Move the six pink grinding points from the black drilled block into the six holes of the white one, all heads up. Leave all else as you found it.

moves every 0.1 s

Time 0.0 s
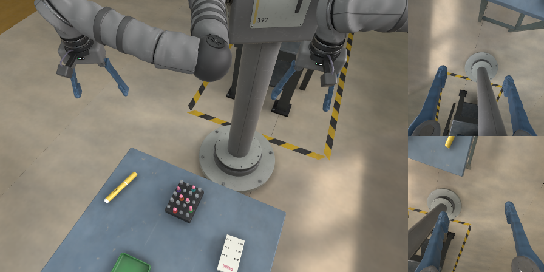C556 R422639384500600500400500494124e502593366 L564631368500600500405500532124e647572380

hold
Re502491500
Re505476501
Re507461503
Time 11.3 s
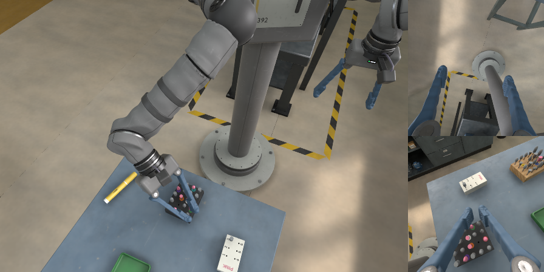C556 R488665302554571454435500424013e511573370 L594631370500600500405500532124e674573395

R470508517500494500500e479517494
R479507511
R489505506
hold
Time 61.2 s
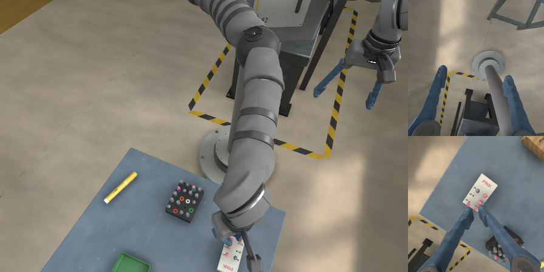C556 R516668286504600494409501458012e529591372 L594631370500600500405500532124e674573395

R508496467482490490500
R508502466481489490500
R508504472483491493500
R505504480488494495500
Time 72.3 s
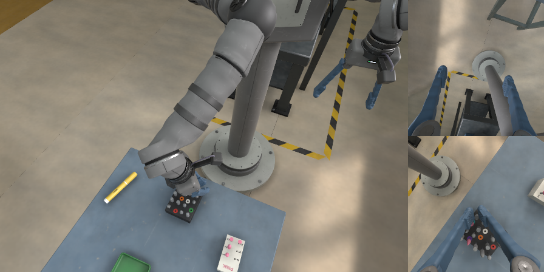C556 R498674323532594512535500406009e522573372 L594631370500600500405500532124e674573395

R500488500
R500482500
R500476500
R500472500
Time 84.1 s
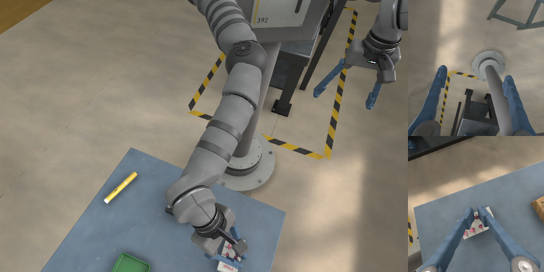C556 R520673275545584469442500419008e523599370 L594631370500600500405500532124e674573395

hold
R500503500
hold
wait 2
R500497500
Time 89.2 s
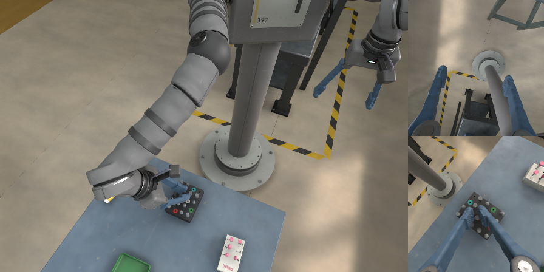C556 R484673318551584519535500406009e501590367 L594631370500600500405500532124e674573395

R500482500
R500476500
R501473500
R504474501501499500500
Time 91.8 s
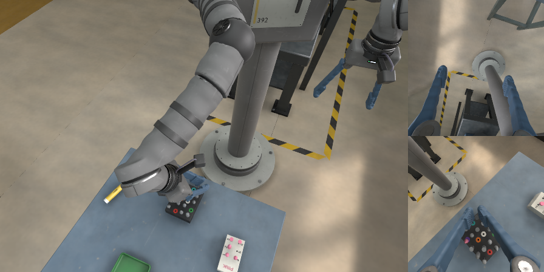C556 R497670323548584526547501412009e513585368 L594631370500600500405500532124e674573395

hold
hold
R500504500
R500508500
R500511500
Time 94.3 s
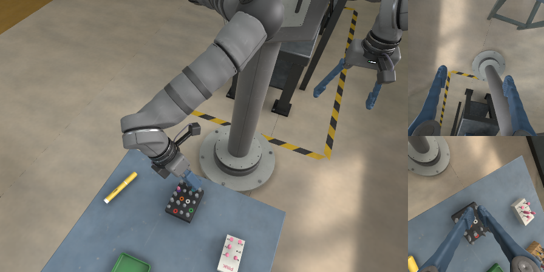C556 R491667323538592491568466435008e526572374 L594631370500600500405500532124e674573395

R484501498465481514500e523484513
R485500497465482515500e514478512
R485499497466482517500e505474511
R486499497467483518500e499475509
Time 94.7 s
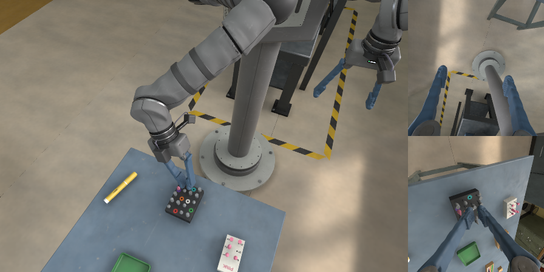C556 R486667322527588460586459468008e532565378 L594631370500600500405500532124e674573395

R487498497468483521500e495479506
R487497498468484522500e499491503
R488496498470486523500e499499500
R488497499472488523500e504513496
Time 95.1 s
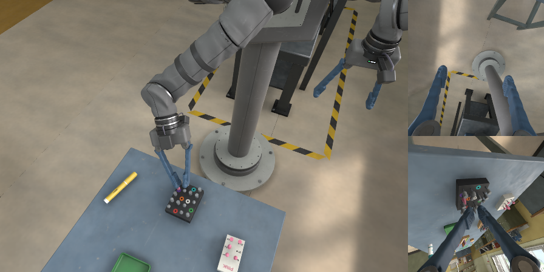C556 R482666321516573434597476497008e531561379 L594631370500600500405500532124e674573395

R490500499476490521500e507523494
R492504500480492518500e510531493
R495505499485494513500e509529494
R497505499490497509500e506522496
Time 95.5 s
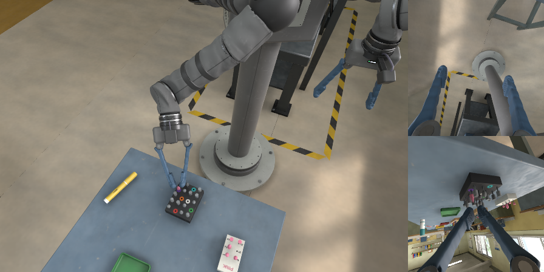C556 R480667321510560420599497510008e533569377 L594631370500600500405500532124e674573395

hold
R499502500498499502500
R500500500
hold
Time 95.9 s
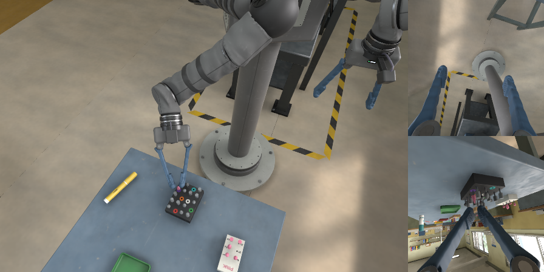C556 R479667321509558419599500511008e534572377 L594631370500600500405500532124e674573395

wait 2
R500503500499501500500
R500507500
R500513500
R500515500
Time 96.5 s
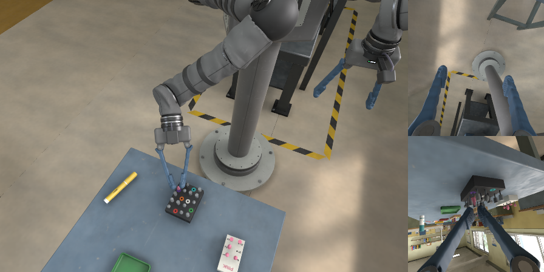C556 R479669321508557418600500510008e534574376 L594631370500600500405500532124e674573395

R500513500
R500509500
hold
hold
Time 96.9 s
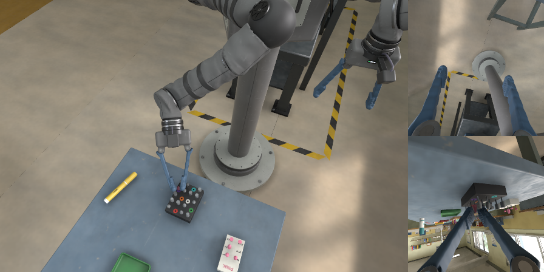C556 R479673321508557418600500510008e534578375 L594631370500600500405500532124e674573395

hold
R500500500500500500503
R500500500500500500503
R500500500500500500503
R500500500500500500503
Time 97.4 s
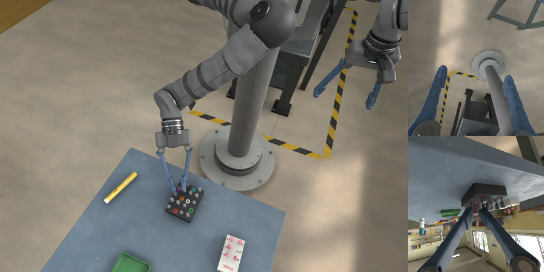C556 R479673321508557418600500510011e534578375 L594631370500600500405500532124e674573395

R500500500500500500496
hold
hold
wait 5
R500498500
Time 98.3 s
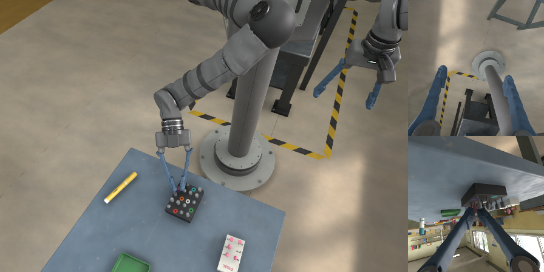C556 R479673321508557418600500510005e534578375 L594631370500600500405500532124e674573395

R500494500e500492501
R500488500e501487503
R500482500e501481505
R500475500e497472506
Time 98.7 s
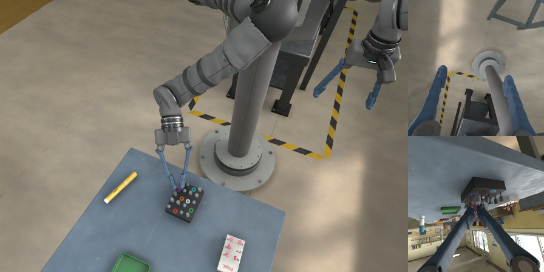C556 R479669321508557418600500510005e534574376 L594631370500600500405500532124e674573395

R501471499e493463508
R506471494500498500500e493462510
R513475488501496500500e494465510
R524482476501492500500e493471509
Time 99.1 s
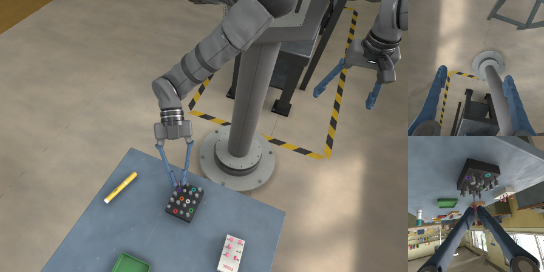C556 R482659318510557418599500512005e532562379 L594631370500600500405500532124e674573395

R534488466501489499500e495479507
R541493457500487499500e498491503
R546497453500485500500e502500501
R549499451500484500500e502506498
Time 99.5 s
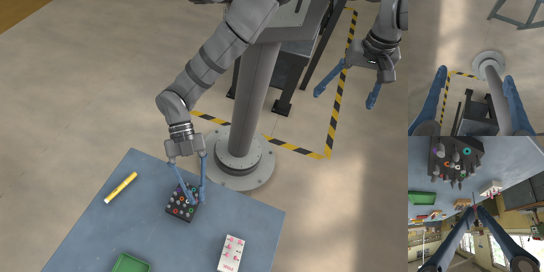C556 R496657304523557421596500527005e531558381 L594631370500600500405500532124e674573395

R550500450500484500500
R549500451500484500500
R548500452500485500500
R543502458500487500500
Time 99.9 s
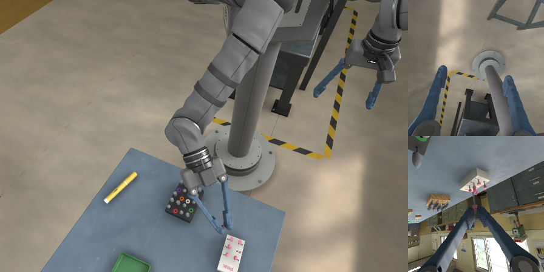C556 R513657287537558427589500545005e532562379 L594631370500600500405500532124e674573395

R536505464500489500500
R524511476500492500500
R514517485
R506521493
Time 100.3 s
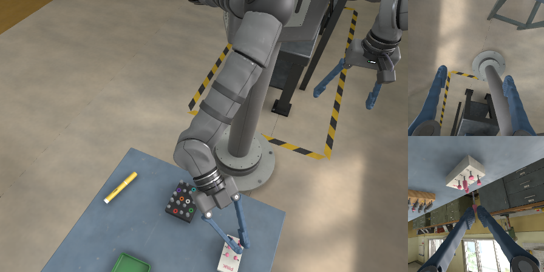C556 R521661279543558431585500553005e531569376 L594631370500600500405500532124e674573395

R503522498e495516494
R501518500
R500513500
hold
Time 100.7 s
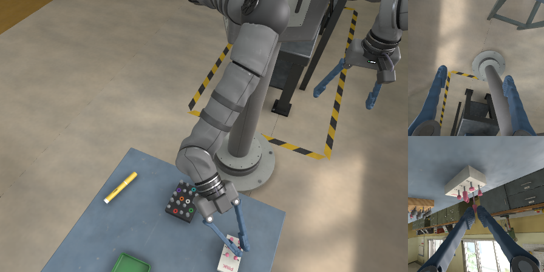C556 R521667279543558431585500553005e530573374 L594631370500600500405500532124e674573395

hold
hold
hold
R499502500500499500500
R499503500
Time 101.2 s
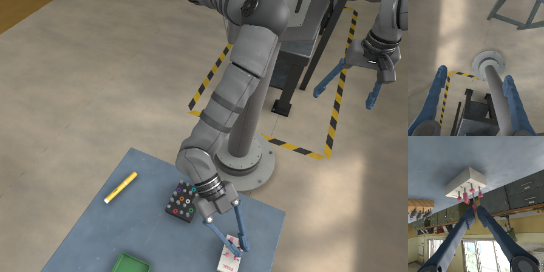C556 R521667278543558431585500553005e529574374 L594631370500600500405500532124e674573395

R499505500
R500505500
hold
hold
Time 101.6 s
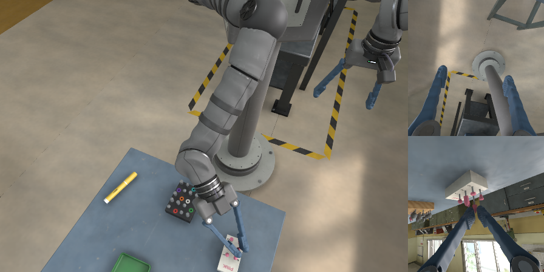C556 R521669278544558431585500553005e529575374 L594631370500600500405500532124e674573395

R500501500
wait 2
R500504501
R500507501
R500509500
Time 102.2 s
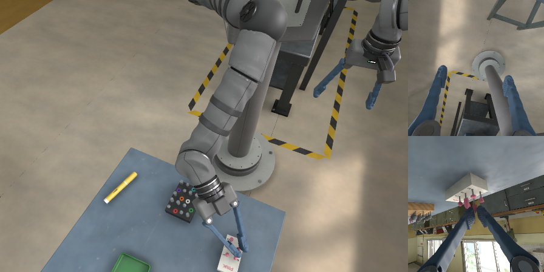C556 R521670279544558431585500553005e529576374 L594631370500600500405500532124e674573395

R500508500500499500503
R500505500
hold
hold
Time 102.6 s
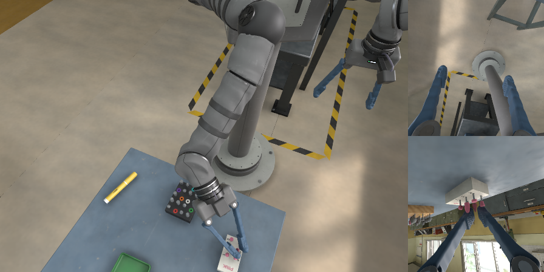C556 R521672279544558431584500554008e528578373 L594631370500600500405500532124e674573395

hold
hold
hold
R500498500
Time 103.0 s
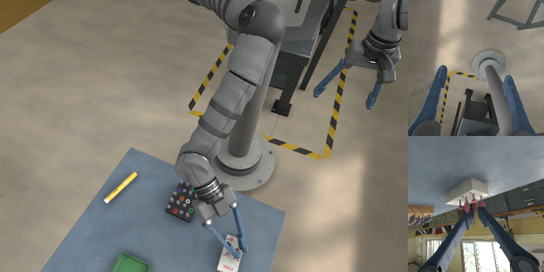C556 R521672279544558431584500554008e528578373 L594631370500600500405500532124e674573395

R500494500
R500487500
R499480501e501484504
R498472503e502478506
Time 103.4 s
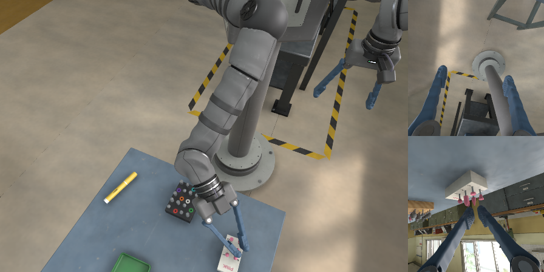C556 R521667279544558431584500554008e529575374 L594631370500600500405500532124e674573395

R496467506e502473508
R493462510e504470510
R491461513500500500532e503469512
R490463516e503470512
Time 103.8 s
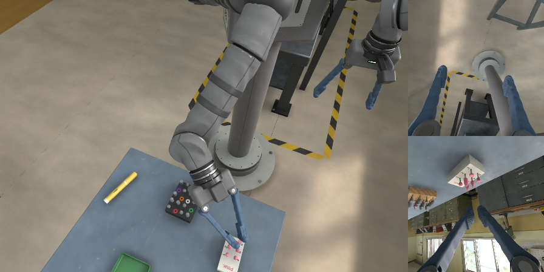C556 R518655282544558431584500554008e530566377 L594631370500600500405500532124e674573395

R490466517e501472512
R490473515
R491479513
R493488510
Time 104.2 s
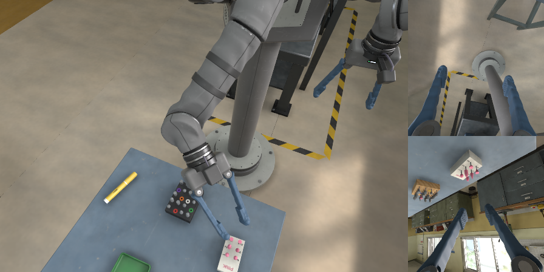C556 R515646287544558431584500554040e531557381 L594631370500600500405500532124e674573395

R496493507
hold
R499499501
hold
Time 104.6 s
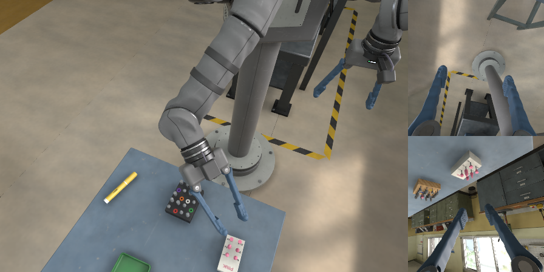C556 R514645289544558431584500554040e531555382 L594631370500600500405500532124e674573395

hold
hold
hold
hold
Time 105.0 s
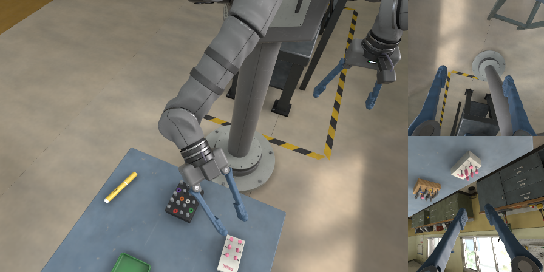C556 R514645289544558431584500554040e531555381 L594631370500600500405500532124e674573395

hold
hold
hold
hold
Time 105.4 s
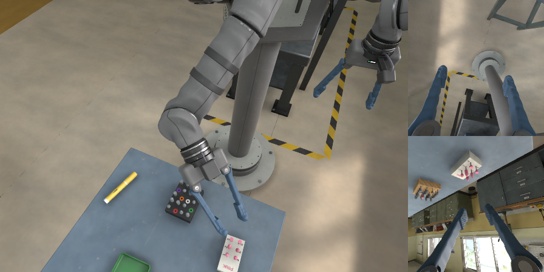C556 R514645289544558431584500554040e531555381 L594631370500600500405500532124e674573395

done
